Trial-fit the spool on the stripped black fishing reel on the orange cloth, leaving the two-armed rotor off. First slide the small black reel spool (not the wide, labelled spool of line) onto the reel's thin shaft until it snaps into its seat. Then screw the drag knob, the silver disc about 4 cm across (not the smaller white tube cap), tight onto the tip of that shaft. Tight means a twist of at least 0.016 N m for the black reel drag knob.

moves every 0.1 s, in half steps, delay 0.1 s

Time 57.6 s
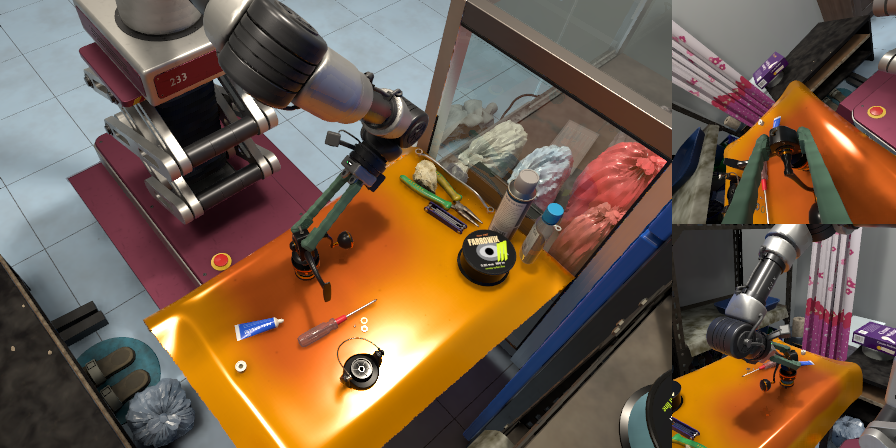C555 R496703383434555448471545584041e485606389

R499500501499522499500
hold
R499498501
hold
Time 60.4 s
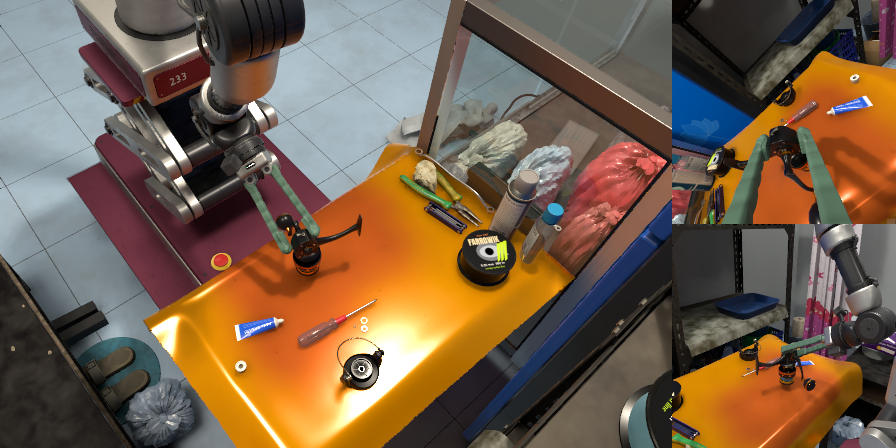C555 R497701379560555443420545460041e477588386

R503496500500446500500
R503496500500446500500
R504498501500446500500
R506498503500446500500e500494503
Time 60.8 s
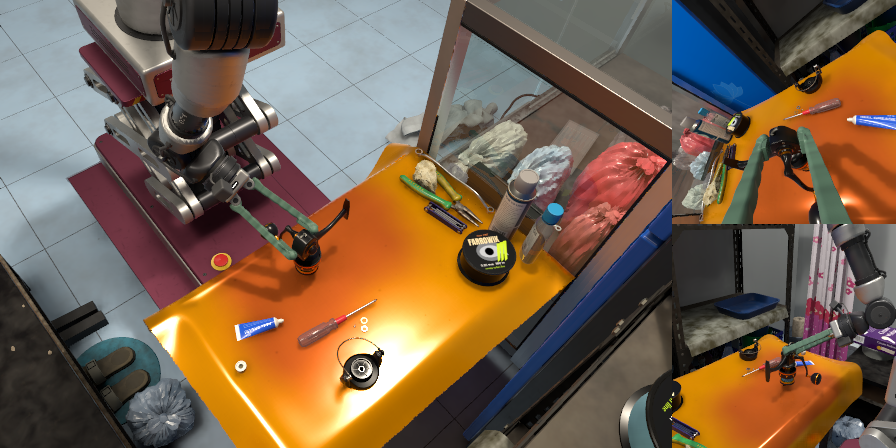C555 R498701379579555472443545431041e471584384

R504496501499446501500
R504496504499446501500
R504496504500446500500
R504498504500446500500
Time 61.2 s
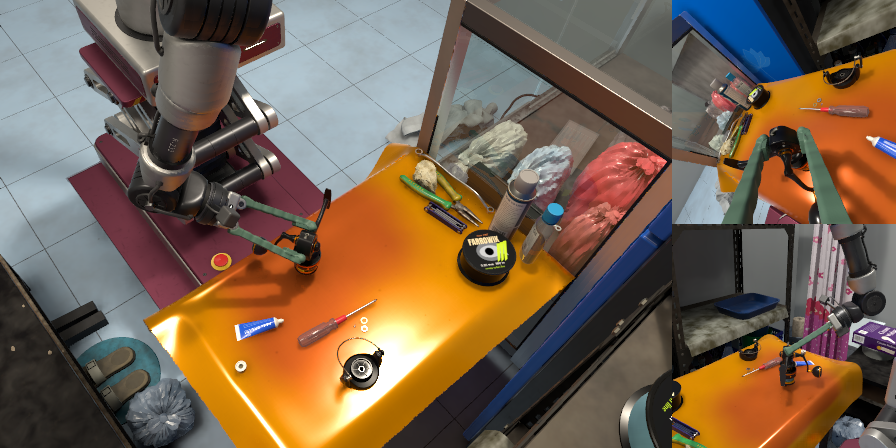C555 R499701379583555506477545414041e471583384

R503498506500448500500
R501498504500448500500e527536505
R503496506500446500500
R503498506500446500500
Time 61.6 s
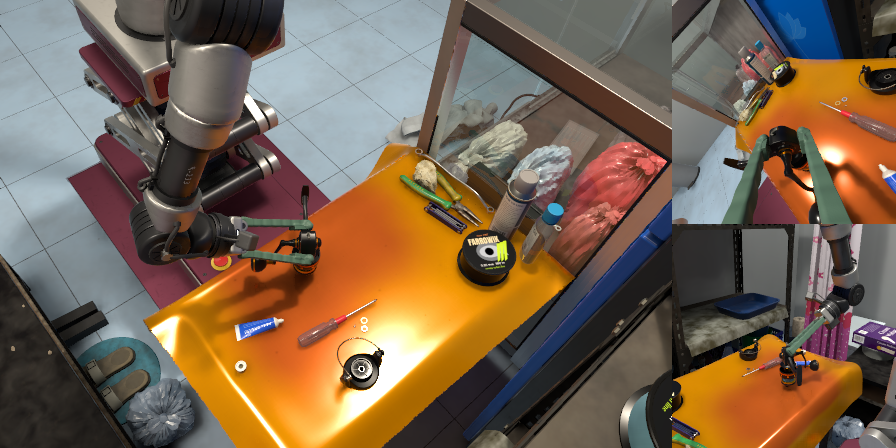C555 R500701379573556540513545412041e475587385

R501498504500448500500
R501500504500456500500
R501504507500464500500
R500506506499476499500
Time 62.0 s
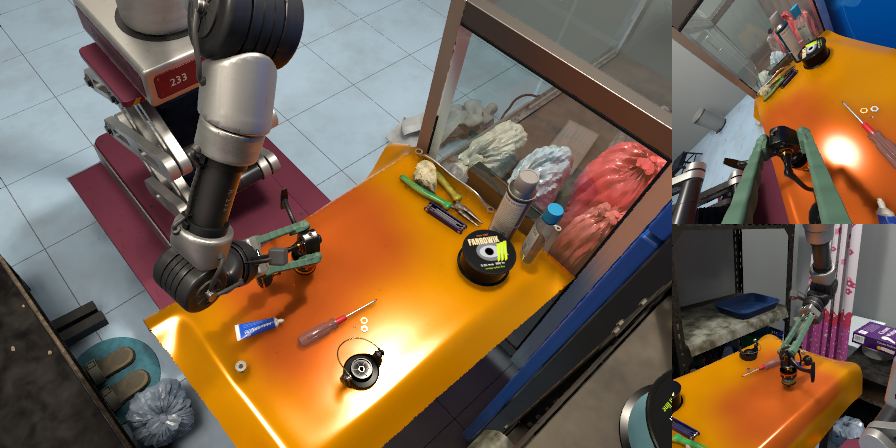C555 R500701380557556560540545420041e478592386

R500506503499484499500
R499504501
R499504501500498500500
hold
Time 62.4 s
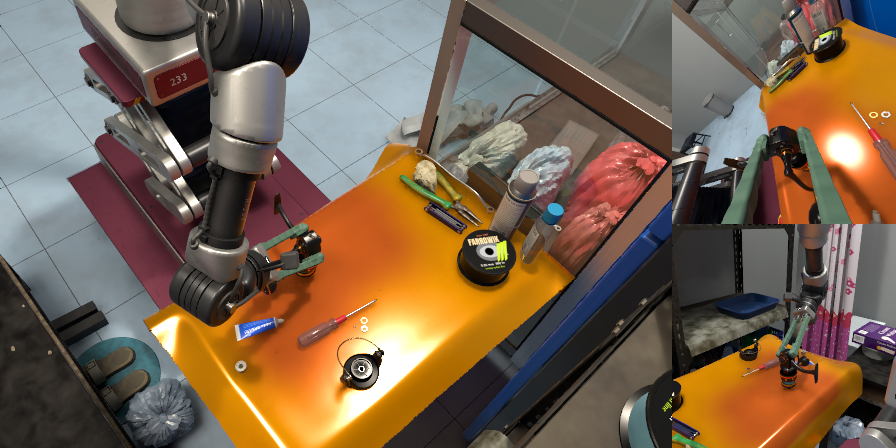C555 R500703380550556566549545425041e479596386

hold
hold
R499498501500510500500
R497500500500524500500
R496500499500534500500
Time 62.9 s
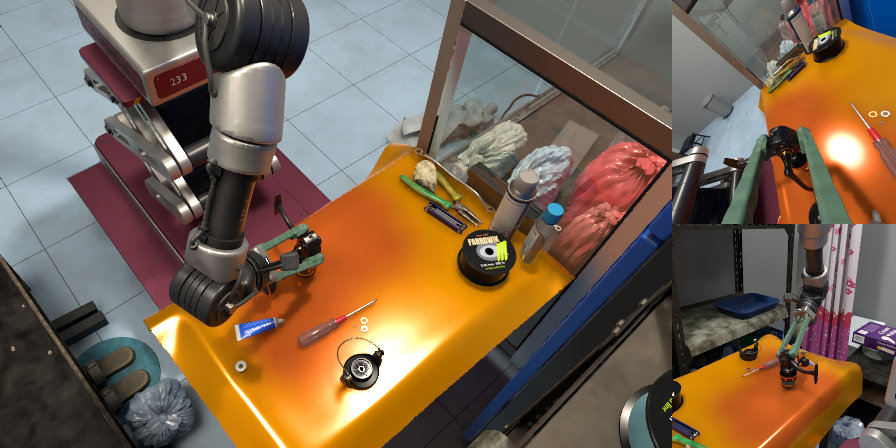C555 R500703380554556563544545423041e478594386

R496500499500538500500
R497500500500538500500
R496500501500536500500
R494500500503536500500
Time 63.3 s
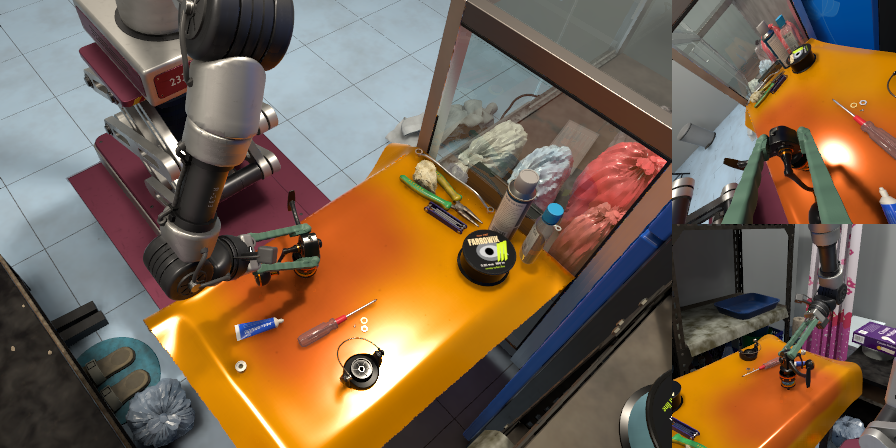C555 R500704379570556545521544413041e474589384

R497500500503536500500
R496500501501538501500
R496500501501536501500
R496500501503536500500
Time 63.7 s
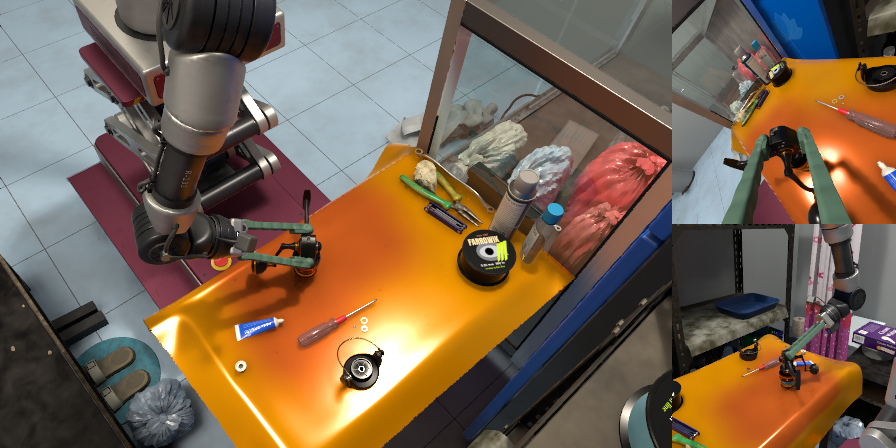C555 R499704379580556522494544410041e470586383

R496500501503536500500
R496498501503536500500
R497500503503536500500
R497500503501536499500
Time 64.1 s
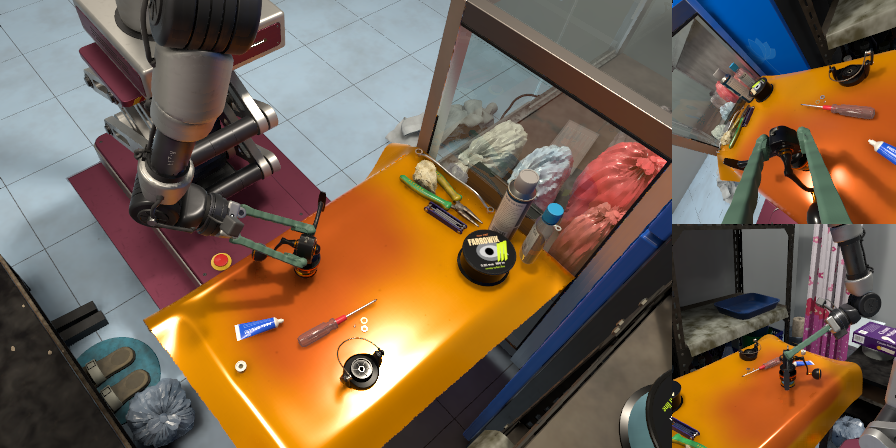C555 R498703379583556499469544416041e467584382

R497500503501536499500
R497498503504536499500
R497498503504536499500
R497500503501536499500
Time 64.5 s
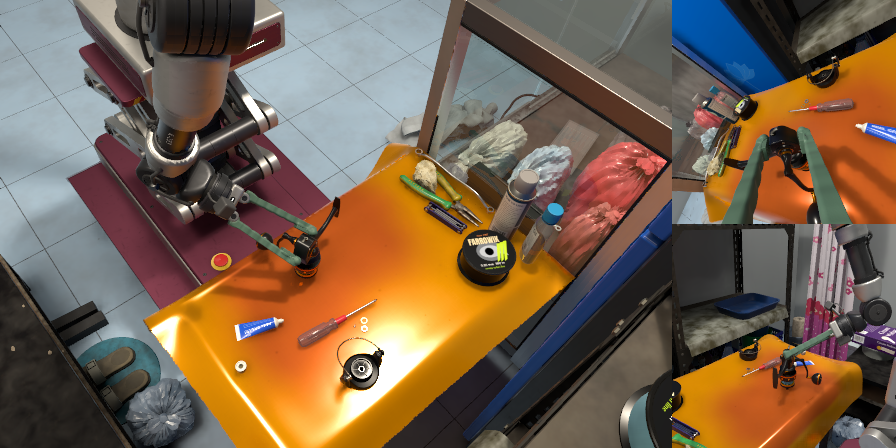C555 R498703379579556475446544428041e467585382

R496500504501536499500
R496500504501538499500
R499500504501538499500
R499500504500536497500
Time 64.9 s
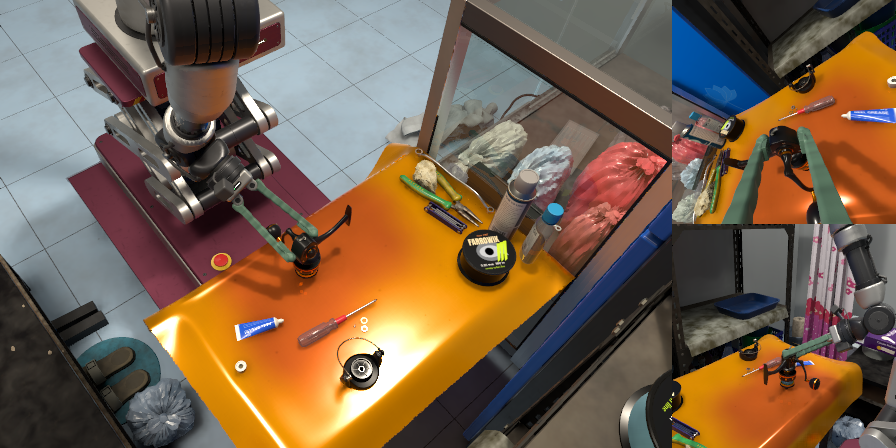C555 R497703379569555453428544446041e469589382

R499498504500536497500
R497500503501536499500
R499500504501538499500
R499500504500538497500
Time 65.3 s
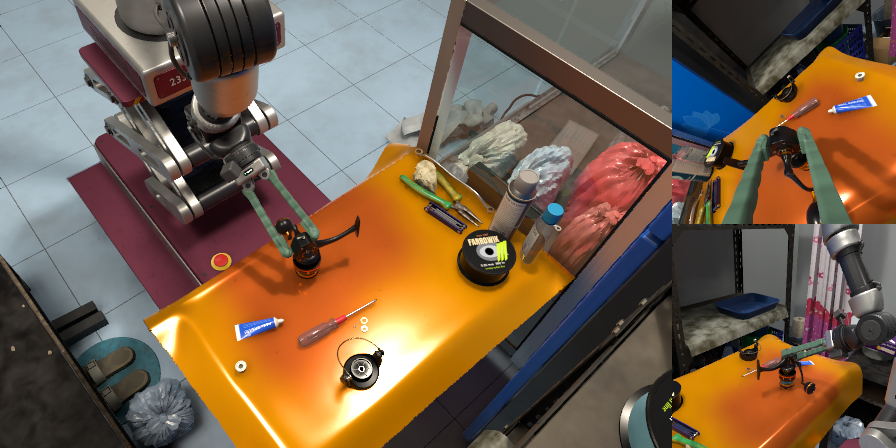C555 R496703379553555435416544469041e473593383

R499500504500538497500
R497498503500536497500
R497498503500536497500
R496500504501538499500
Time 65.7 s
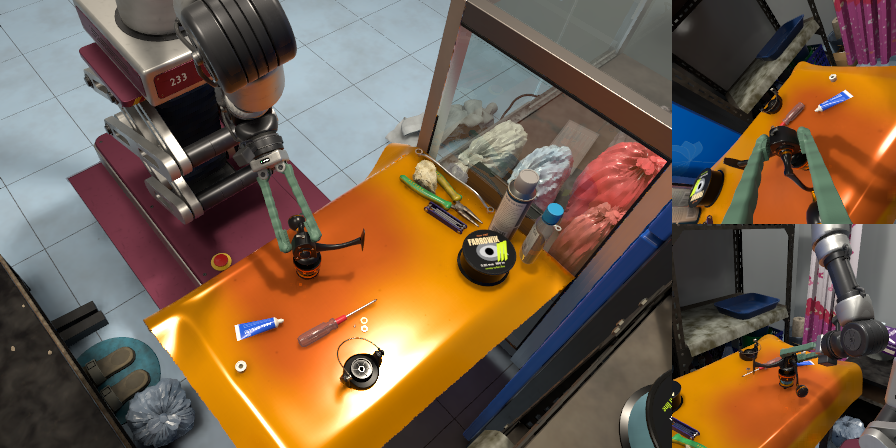C555 R496703380532555423411545494041e477597385

R497500506501538499500
R497500506500536497500
R499500504500536497500
R499500504500536497500
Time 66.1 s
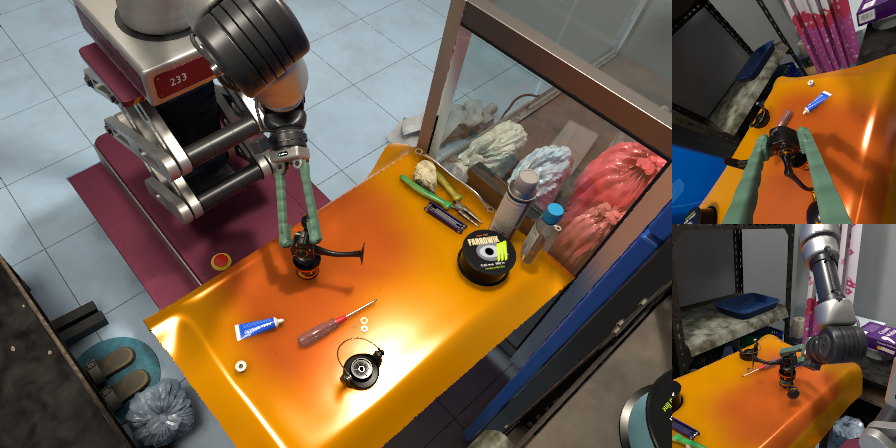C555 R496703381509555417413545520041e480600387

R499500504500538497500
R499498504499538499500
R499498504499536499500
R497500503500536497500
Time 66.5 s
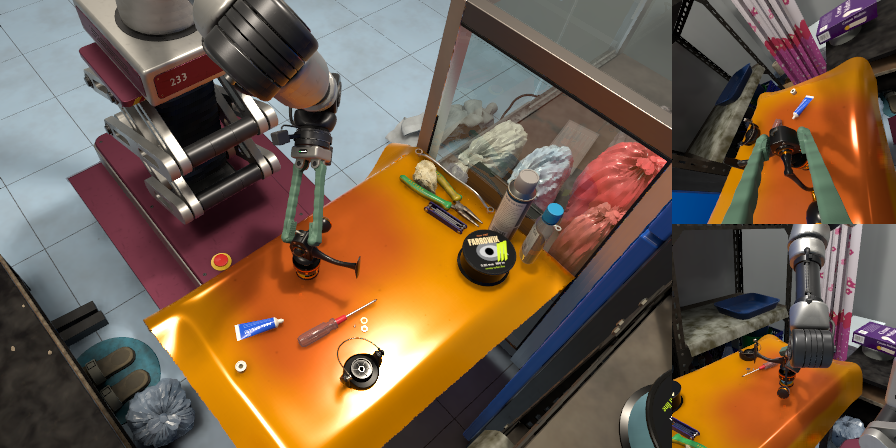C555 R496703381484554418423545544041e483602388

R497500503500536497500
R499500504500538500500
R500498506499536499500
R499500504499536499500
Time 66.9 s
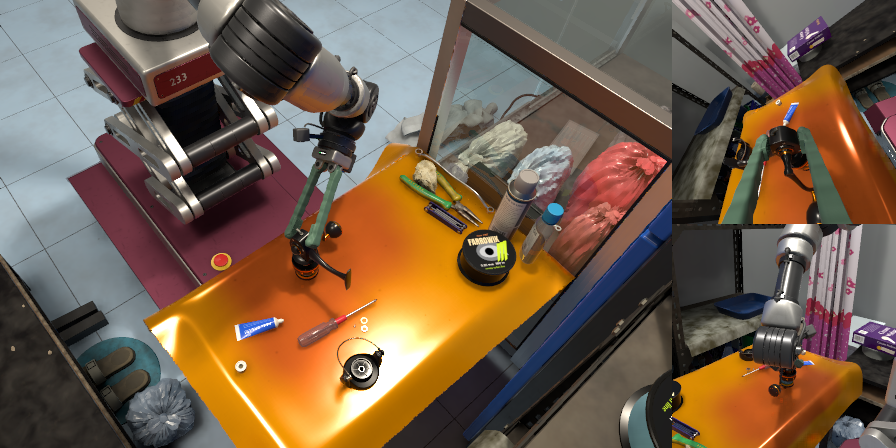C555 R496703382464555424436545563041e483604388

R499500504499536499500
R501498504499536499500
R500498503499536499500
R500500503499536499500
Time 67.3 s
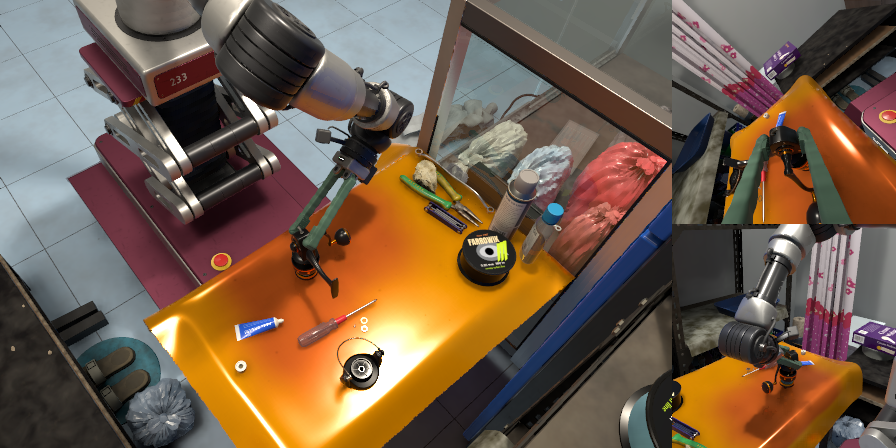C555 R496703383442554439459546579041e484607389

R500500503499538499500
R500498503499528499500
R499498501499512499500
R499498501499502499500
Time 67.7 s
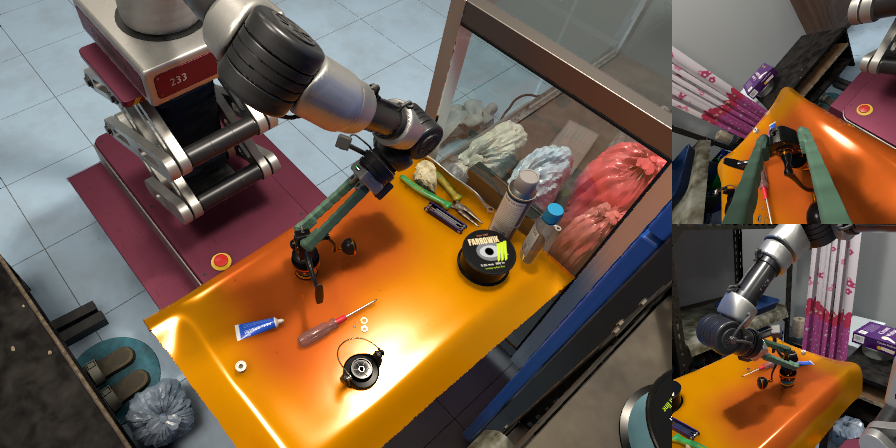C555 R496704383430555455479545587041e484609388

hold
hold
R499490501
R499484501e508492506
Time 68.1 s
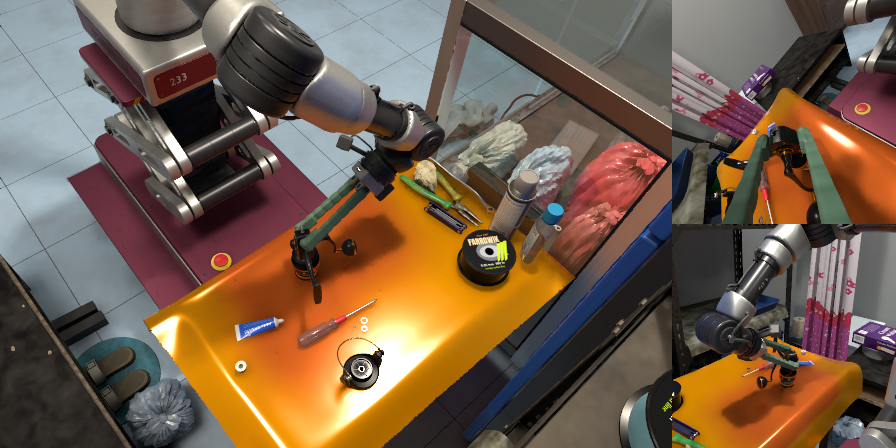C555 R496703383430555455480546587041e484609388

R499482501500494500500e514486509
R499486501500486500500e515482513
R499492501500476500500e521478516
R497496500500468500500e525474520
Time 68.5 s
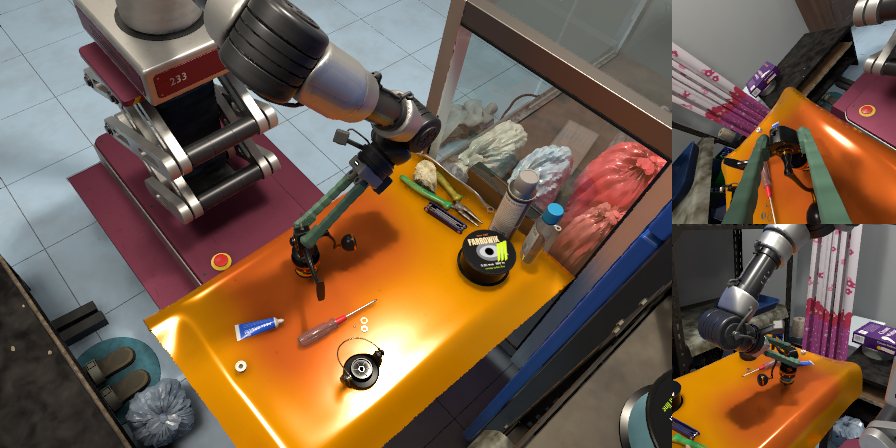C555 R496701383435555448471546584041e486602390

R497494500500458500500
R497496500500452500500
R497498497500448500500
R497496497500448500500
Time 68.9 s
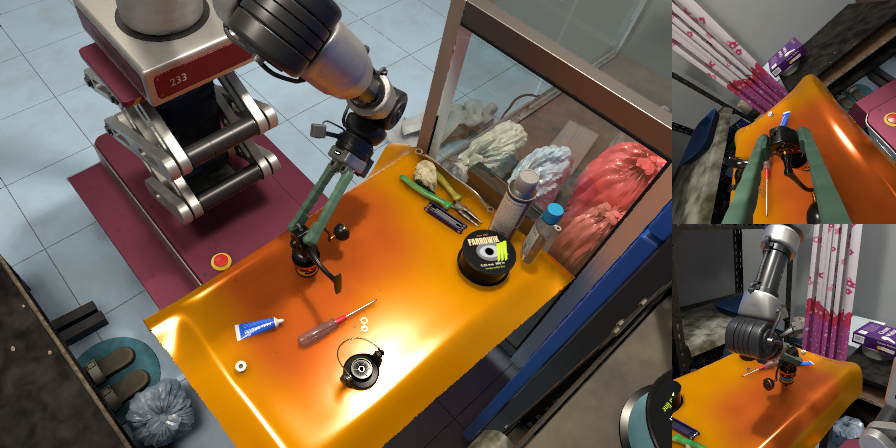C555 R496701382458555428443546568041e489595393

R497496497501448501500e496492499
R497498497501448501500
R497498497499446501500
R499496499499448501500e490496493
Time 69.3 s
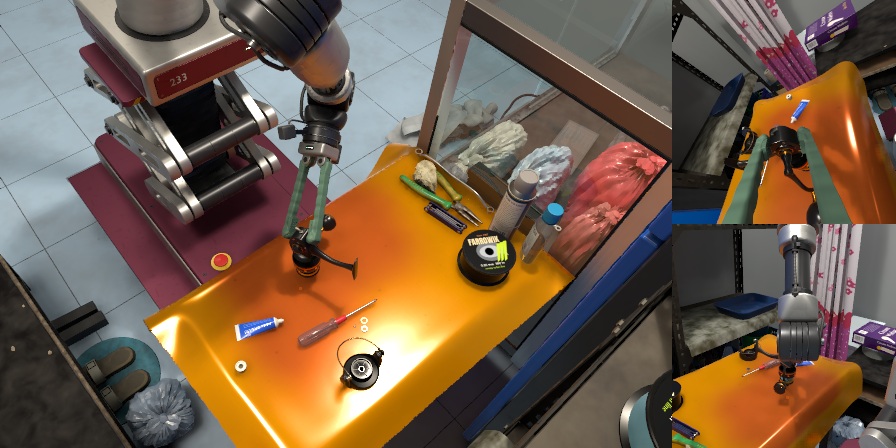C555 R496701381491555417420546539041e489592393

R500496497501448501500
R500498497501448501500
R501498499500446500500
R501498499500448500500
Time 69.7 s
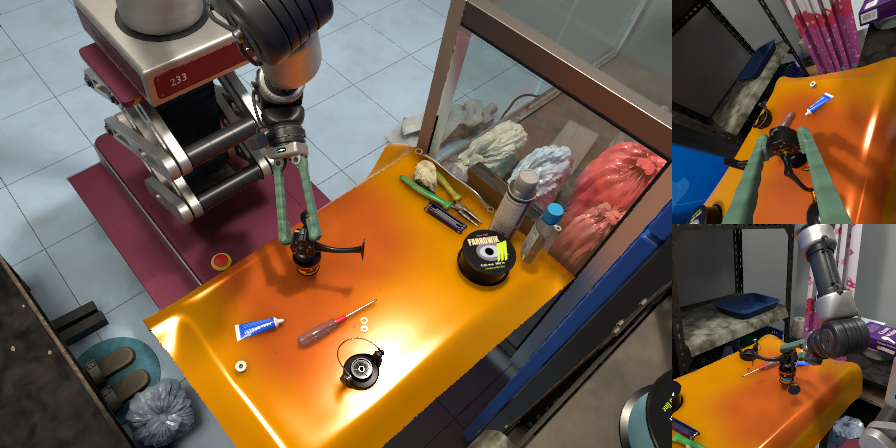C555 R496701380524555420411545504041e485591391

R500498497500446500500
R501498499500446500500e454494475
R503498500500446500500
R503496500500446500500
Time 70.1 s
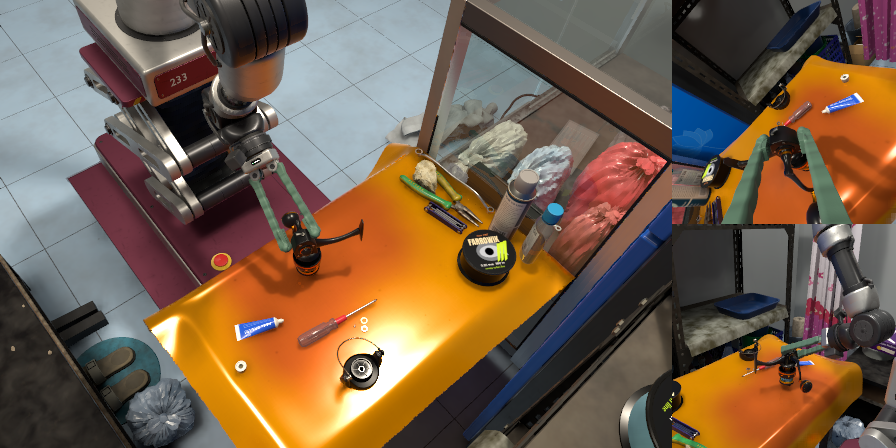C555 R496701379554555437417545468041e477589386

R504496501500446500500
R503498500500446500500
R504498501500446500500
R504496501500446500500e489486500
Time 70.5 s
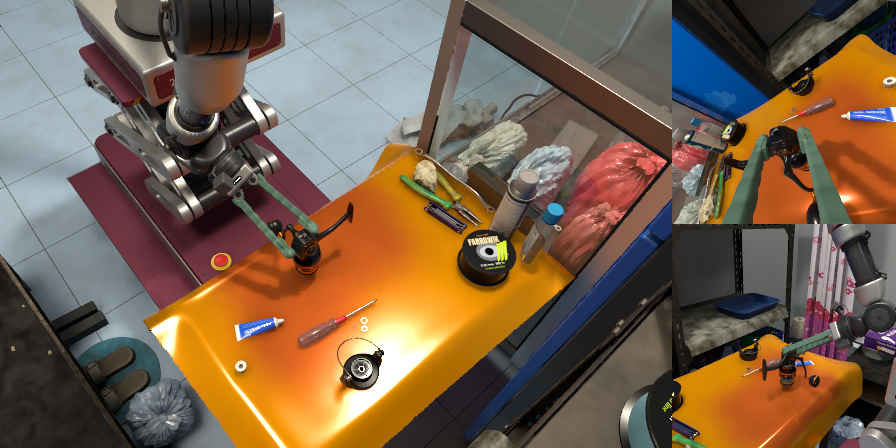C555 R497701379575555464436545438041e470584383

R504496501500446500500
R506498503500444500500
R504498504500446500500e507506501
R503498503500446500500
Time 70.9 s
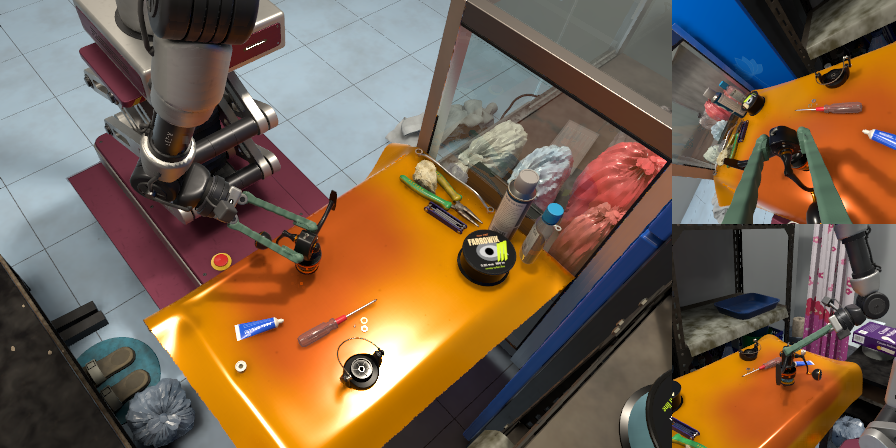C555 R498701379583555498467546417041e468582383

R504496504500446500500
R503496506500446500500
R503498506499448499500e525538503
R503498506499448499500
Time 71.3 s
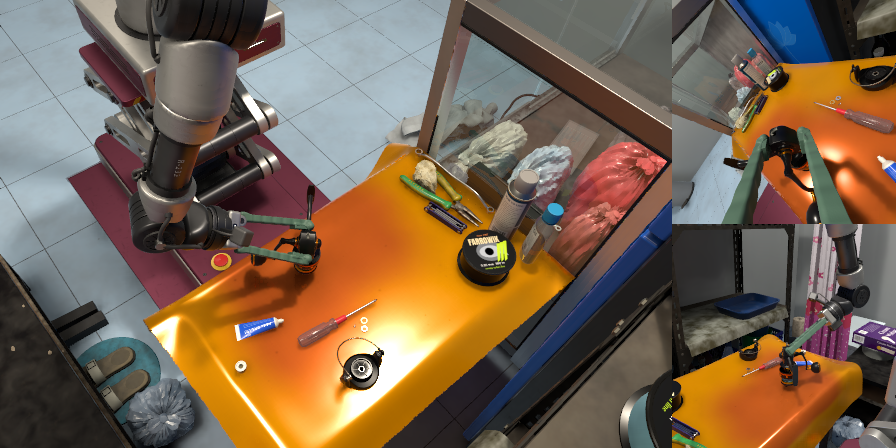C555 R499701379577555532504546411041e471585384

R503498506500446500500
R500498506500448500500
R500500506500454500500
R503504506500464500500
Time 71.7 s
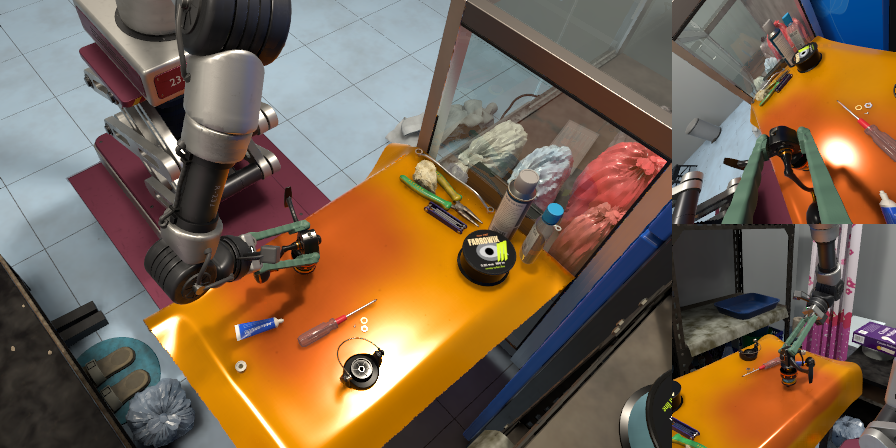C555 R500701380561555557535546418041e475589385

R501506504499476499500
R499506504499484499500
R499504501
R499502501500498500500
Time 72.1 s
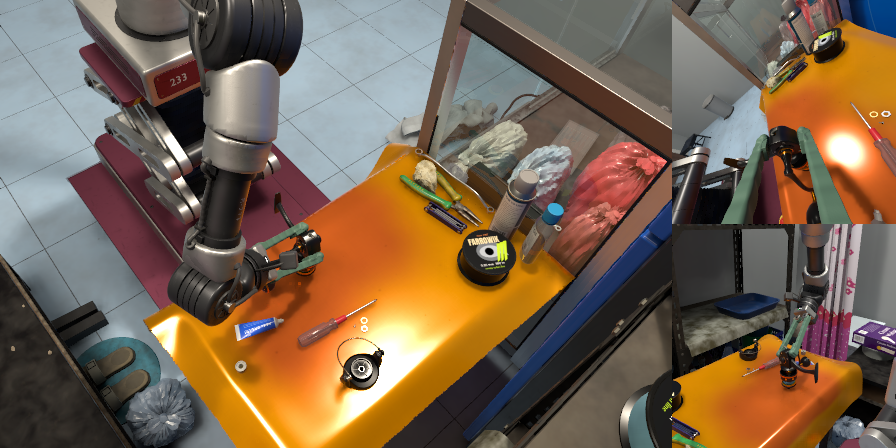C555 R500703380550556566549545425041e478595386

R499500501
hold
hold
R499498501500508500500
R497500500500524500500
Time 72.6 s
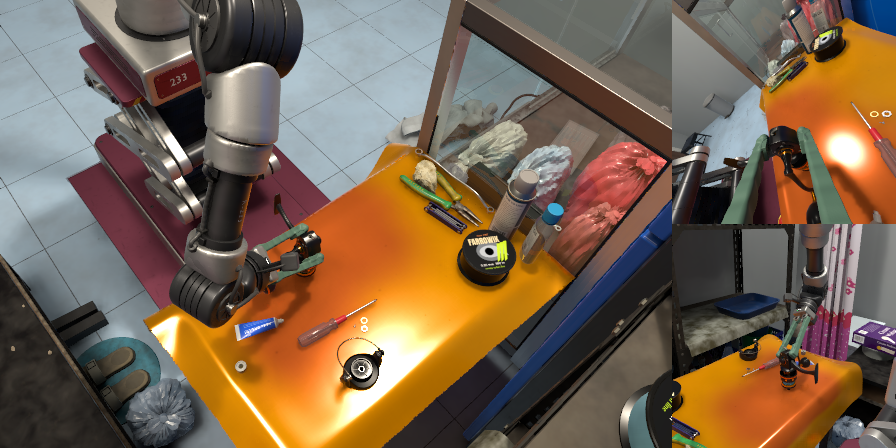C555 R500703380550555566549545425041e478595385

R496500499500536500500
R496500499500538500500
R497500500500538500500
R497500500500536500500
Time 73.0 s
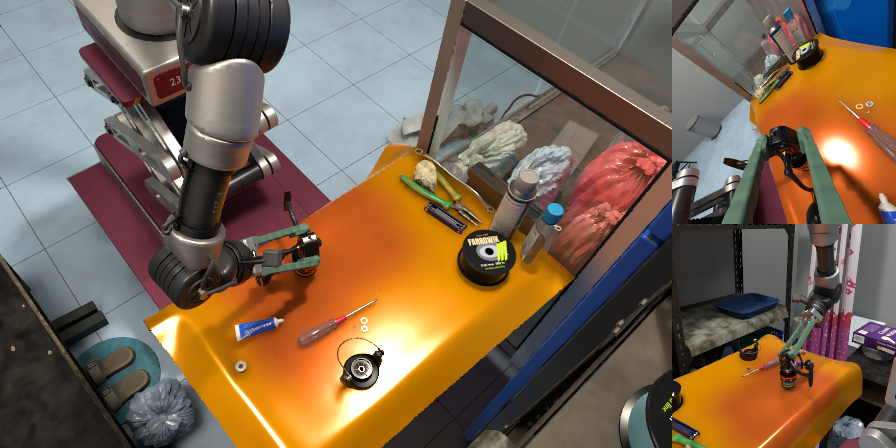C555 R500704380566555550527545415041e473590384

R496500499500536500500
R497500500503538500500
R496500501503536500500
R496498501503536500500
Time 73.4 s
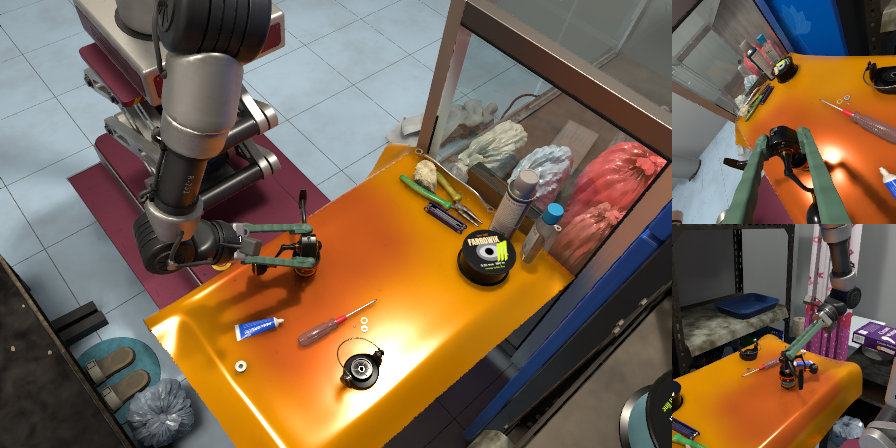C555 R499704379578555528501544410041e468586382

R496500501503536500500
R496500501503536500500
R496500501503538500500
R497498503503536500500
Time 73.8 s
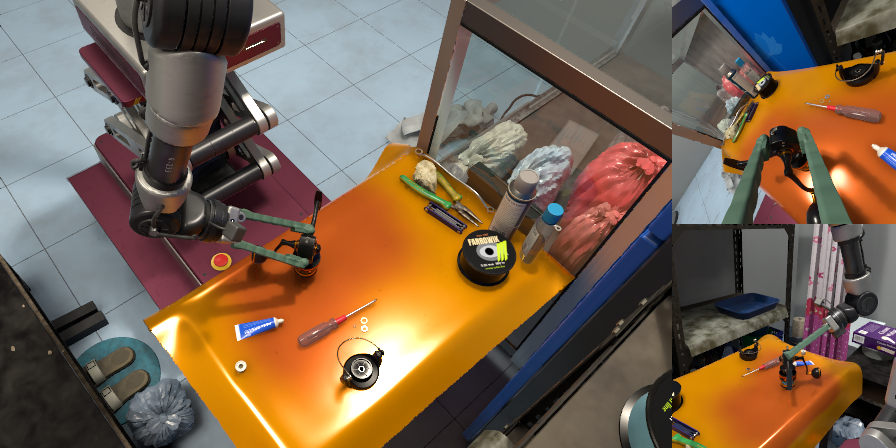C555 R499704379583555508479544413041e466584382

R496498504503536500500
R497500503503536500500
R497500503501536499500
R497500503501536499500
